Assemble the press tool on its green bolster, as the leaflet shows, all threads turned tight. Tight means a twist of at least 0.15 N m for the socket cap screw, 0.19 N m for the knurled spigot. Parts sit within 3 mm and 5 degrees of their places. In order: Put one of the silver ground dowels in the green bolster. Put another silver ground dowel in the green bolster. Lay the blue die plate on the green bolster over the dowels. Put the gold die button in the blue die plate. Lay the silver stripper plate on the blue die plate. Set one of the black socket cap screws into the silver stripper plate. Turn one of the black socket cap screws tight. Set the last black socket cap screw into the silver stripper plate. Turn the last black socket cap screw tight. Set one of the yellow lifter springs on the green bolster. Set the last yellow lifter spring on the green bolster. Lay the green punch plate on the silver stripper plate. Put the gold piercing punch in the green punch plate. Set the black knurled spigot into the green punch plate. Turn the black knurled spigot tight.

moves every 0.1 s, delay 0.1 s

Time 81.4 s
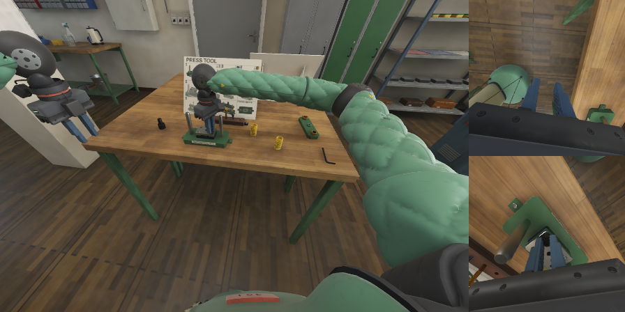C543 R477600397500600500434500425012e601557377 L390576352500600500531500595026e312537253

R501498500500556500500
R501498500500557500500
R501498500500556500500
R501498500500557500500e497501501
R501498500500558500500
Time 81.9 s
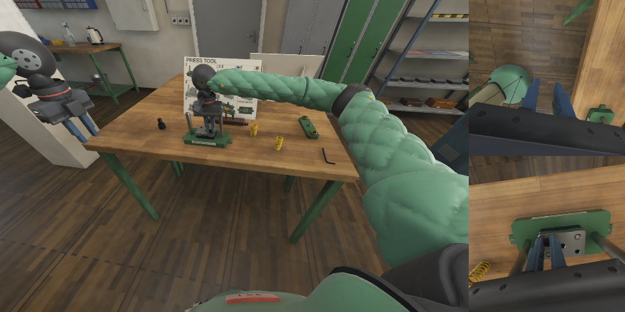C543 R476601397500600500401500515012e601557378 L390576352500600500531500595026e312538253

R502498500501557500500
R502498500501558500500
R502498500500557500500e496500501 Le501501504
R502498499500557500500
R502498499500557500500
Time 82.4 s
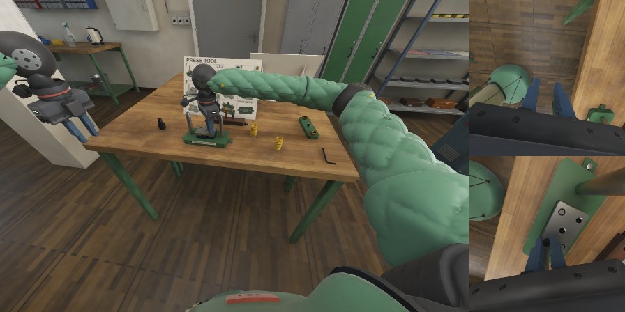C543 R476600397500600500461500592012e601556377 L390576352500600500531500595026e313537253

R502498499500556500500
R502498499500557500500
R502498499500556500500
R502498499500556499500e494500502
R502499499500557500500
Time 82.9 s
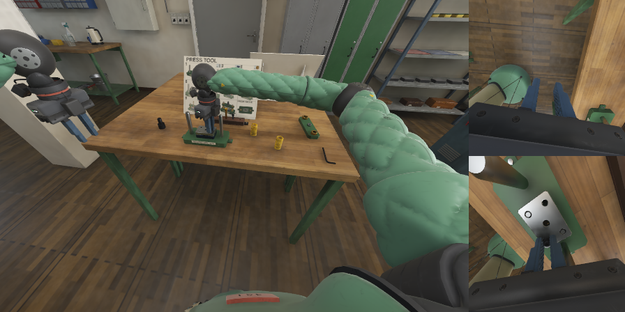C543 R476600397500600500557500582012e601557377 L390575351500600500531500595026e313537253

R502499498500556500500
R502499498500557500500
R502499498499556500500
R502499498499556500500e497499501
R502499498500557500500
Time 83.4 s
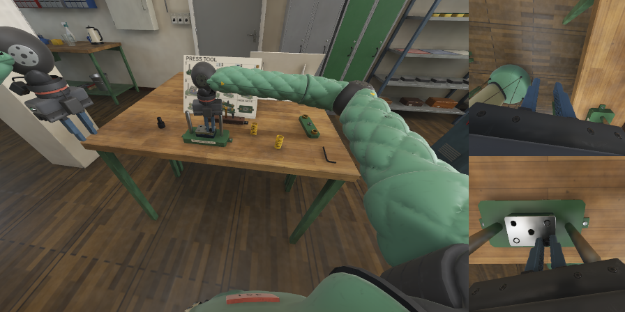C543 R476599398500600500600500495012e601555377 L390574351500600500531500595026e313536253

R501499498500556500500
R501499498500557500500
R501499498499557500500
R501499498499557500500
R501499498500544500500
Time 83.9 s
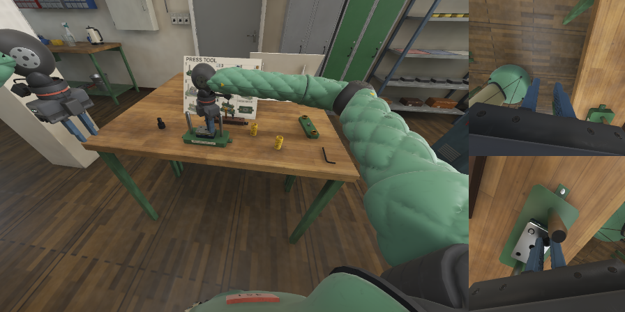C543 R476600398500600500550500413012e601555377 L390575352500600500531500595026e312537253

R501499499500524500500
hold
hold
R501498499500500500510
hold
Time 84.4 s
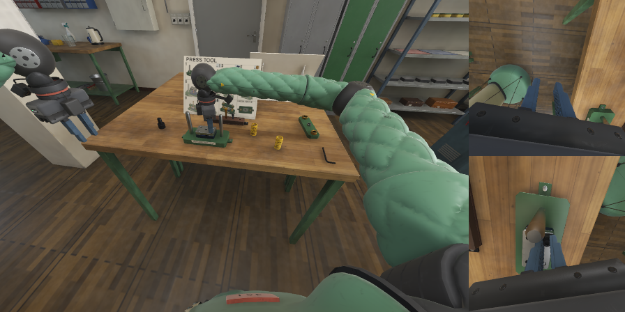C543 R477600398500600500521500402012e601556377 L390575352500600500531500595026e312537253

hold
hold
R501499499500496501500
R501499499500477500500
R501498499500457500500e497502501
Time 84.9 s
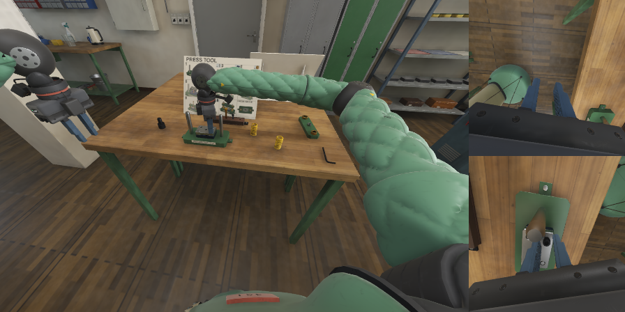C543 R476600397500600500526500403022e601556377 L390575352500600500531500595026e313537253

R501498499500446500500
R501498499500443500500
R501499499500443500500
R501498499500444500500e497502501
R501498499500442500500
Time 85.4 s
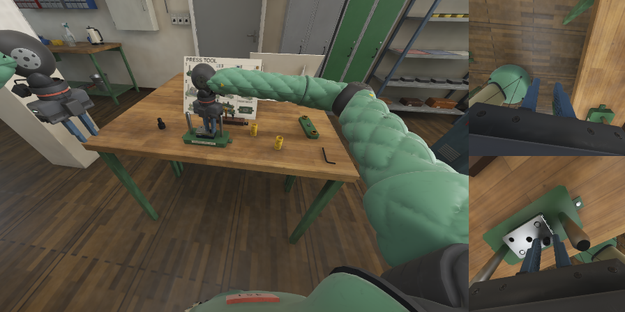C543 R476600397500600500594500465022e601556378 L390576352500600500531500595026e312537253

R501498499500443500500
R501498500500443500500
R501498500500443500500e497502501
R501499499500442500500 Le501504506
R501499499500444500500
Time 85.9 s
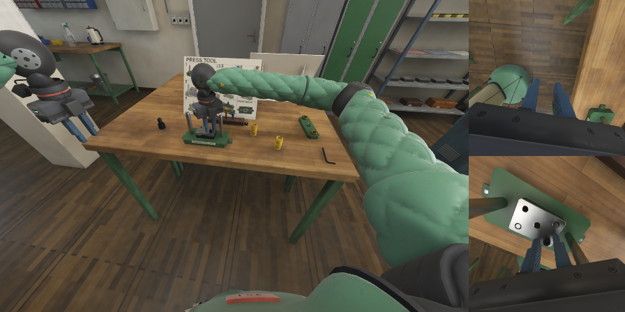C543 R476600398500600500579500561022e601556377 L390576352500600500531500595026e312537253

R501499499500443500500
R501498499500443500500
R502499499500442500500e497500501
R502499499500444500500
R501498499499444500500
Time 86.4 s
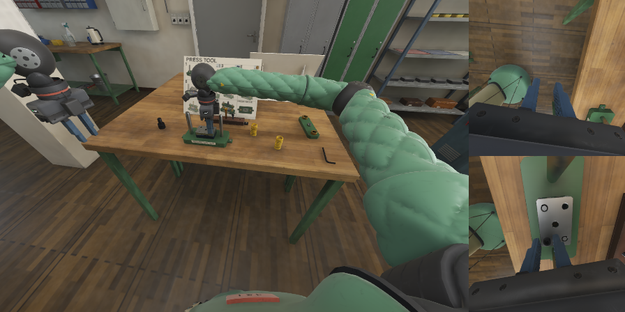C543 R477600397500600500490500599022e601555378 L390575352500600500531500595026e312537253

R501497499499444500500
R501498500500443500500
R501499499500443501500
R501499499500443500500e497501501
R501500499500443500500
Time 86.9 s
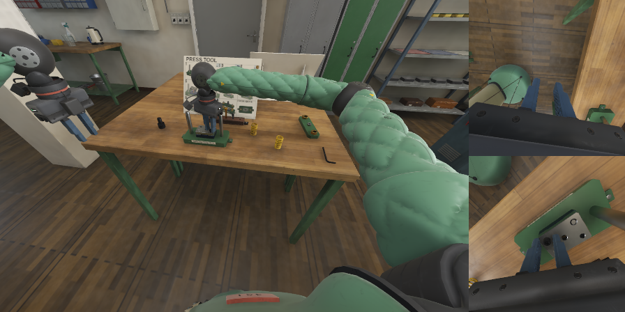C543 R476599397500600500410500544022e601556377 L390575352500600500531500595026e312537253

R501499499500444500500
R501500499500443500500
R501499500500443500500
R501499499500442500500
R501499499500444500500e497500501
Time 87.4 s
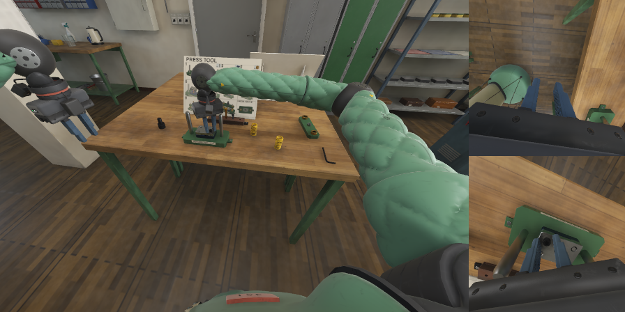C543 R476600398500600500415500448022e601557377 L390575352500600500531500595026e312538253

R501499499500448500500
R501499499500465500500
R501499499500486500500
hold
hold
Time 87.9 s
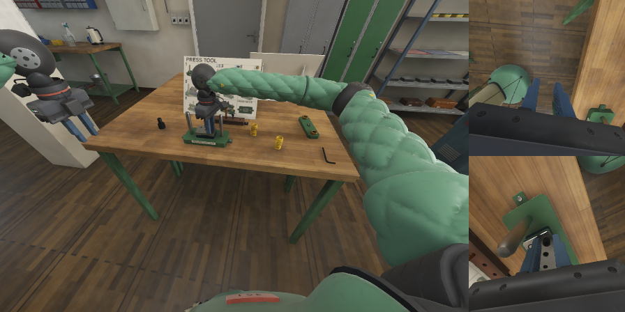C543 R476600397500600500460500408022e601556377 L390575352500600500531500595026e312538253

R502498499500500500478
hold
hold
hold
R501499499500504500500
R501499499500523500500
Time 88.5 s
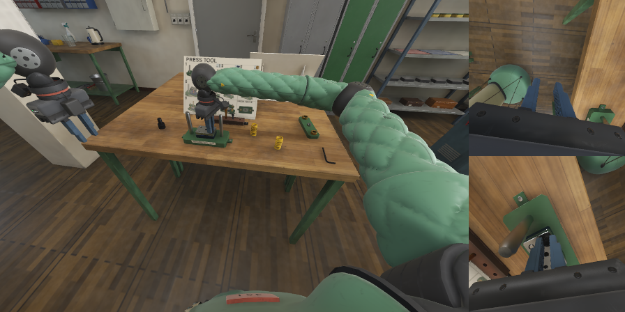C543 R477600397500600500459500409011e601556377 L390575352500600500531500595026e312538253

R501499499500543500500
R501499499500554500500
R501499499500557500500
R501499500500558500500
R501499500500558500500e497500501
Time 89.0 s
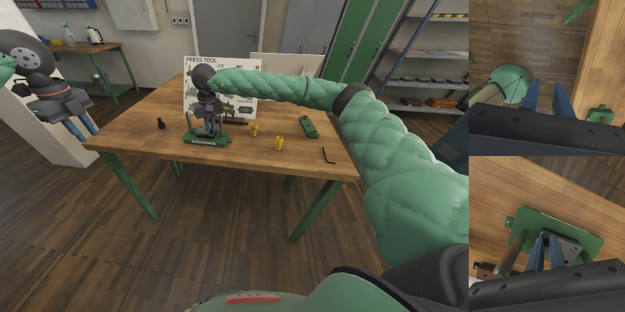C543 R477600397500600500406500465011e601557378 L390575352500600500531500595026e312538253

R501499500501557500500
R501499500501557500500
R501499500501557500500
R502499500500557500500
R502499500500557500500
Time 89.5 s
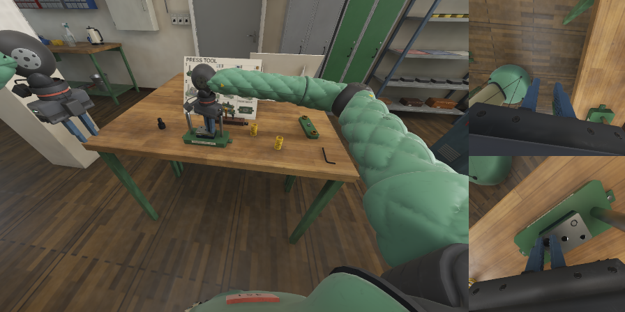C543 R476600397500600500421500561011e601557378 L390576352500600500531500595026e312538253

R502499500500557500500e497499501
R502499499501556500500
R502499499501557500500
R502499499500557500500
R502499499500557500500
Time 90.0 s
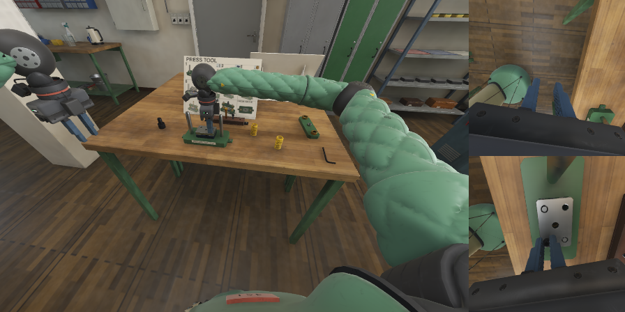C543 R476600397500600500510500600011e601556377 L390575352500600500531500595026e313537253

R502499499500557500500
R502499499499556500500
R502499498499557500500
R502499498500557500500e497499501
R502499498500557500500
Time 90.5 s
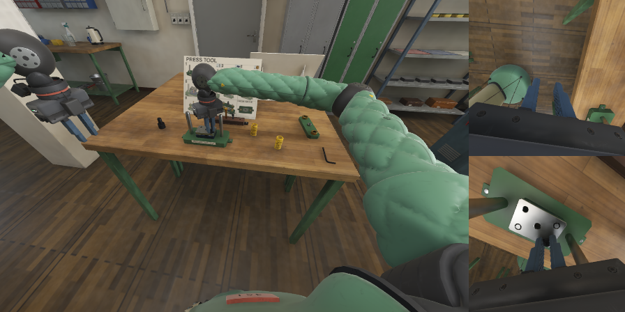C543 R476600398499600500589500545011e601557377 L390575352500600500531500595026e313537253

R502499498499557500500
R502499498499557500500
R502499498499556500500
R501499498500556500500
R501499498500557500500
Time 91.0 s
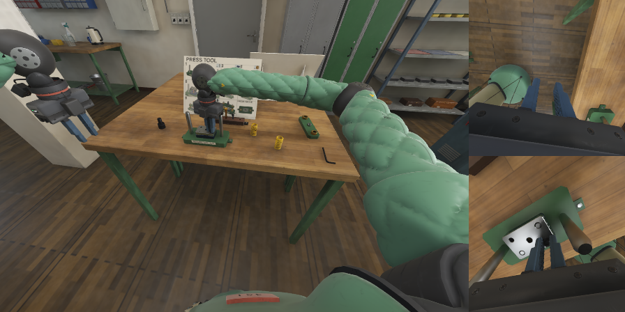C543 R477600398500600500586500448011e601556377 L390575351500600500531500595026e312537253

R501499498499557500500e495499502
R501499498499554500500
R501499498500535500500
R501499499500514500500
hold
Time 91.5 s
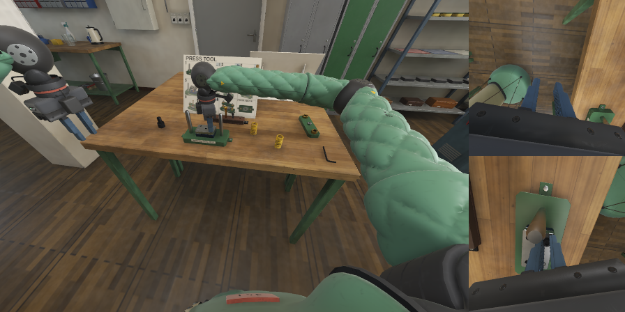C543 R477599397500600500521500402011e601554377 L390574352500600500531500595026e312537253

hold
R501499499500500500510
hold
hold
hold
R501498499500496500500
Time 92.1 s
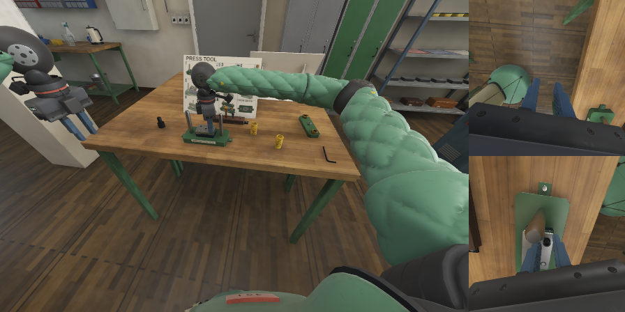C543 R477599398500600500521500402021e601554377 L390574352500600500531500595026e312537253

R501498499500477500500
R501498499500457500500
R501498499500446500500
R501498499500443501500
R501498499500444501500
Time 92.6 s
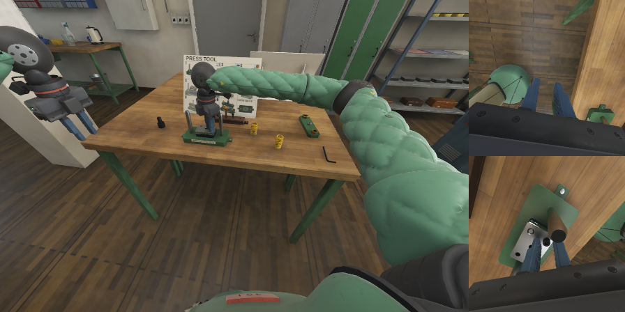C543 R477599397501600500566500425021e601555378 L390574352500600500531500595026e312537253

R501498499500443500500e496500502
R501498499500442500500
R501498500500444500500
R501499500500443500500
R501498499500442500500
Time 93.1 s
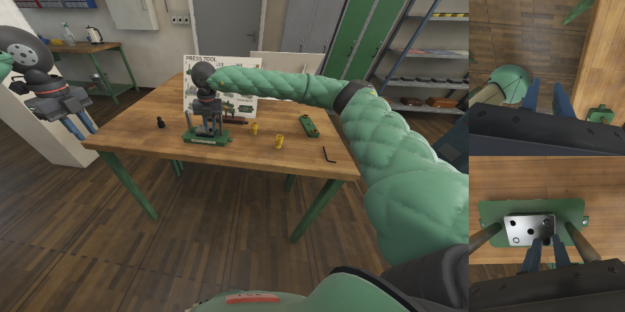C543 R476599397500600500599500514021e601555378 L390574352500600500531500595026e313537253

R501498499500443500500
R501498499500444500500
R501499499500443501500e497500501
R501499499500443501500
R502498499500442500500
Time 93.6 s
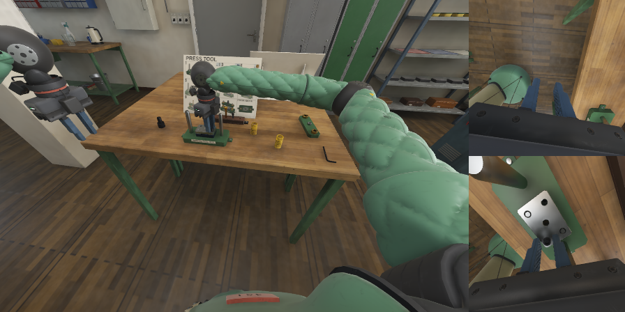C543 R476599397500600500540500591021e601555378 L390574352500600500531500595026e312537253

R501498499500443500500
R501499499500443500500
R501499499500443500500
R501499499500444500500
R501499500500443500500e497502501
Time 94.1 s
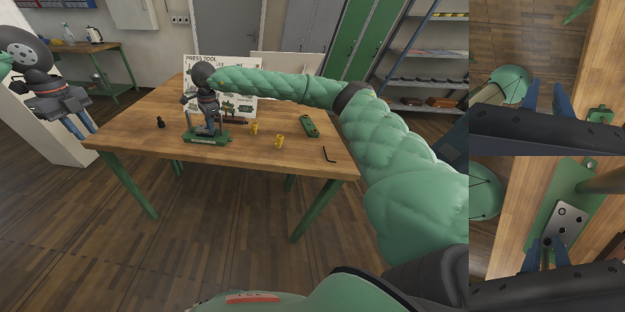C543 R476598397500600500443500582021e601556378 L390574352500600500531500595026e312537253

R501499500500442500500
R501499499500443500500
R501500499500443500500
R501499499500443500500
R502499499500444500500
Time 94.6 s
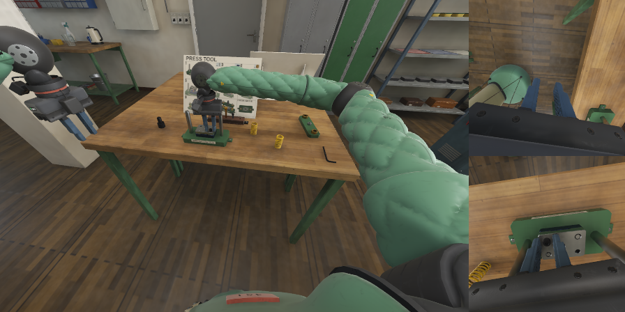C543 R476599397500600500400500495021e601556378 L390574352500600500531500595026e312537253

R501499499500444500500e497501501
R501499499500444500500
R501499499500447500500
R501499499500465500500
hold
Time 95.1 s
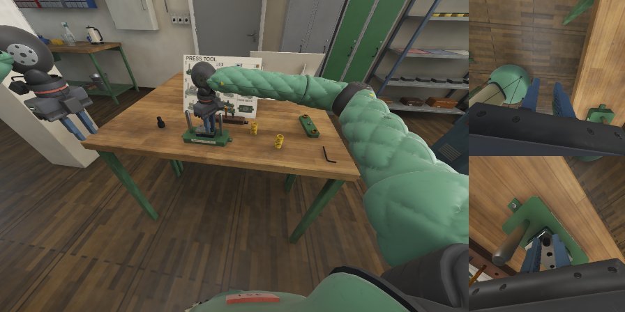C543 R476599397500600500448500415021e601556378 L390574352500600500531500595026e312537253

R501498499500498500500
hold
R501499499500500500478
hold
hold
hold
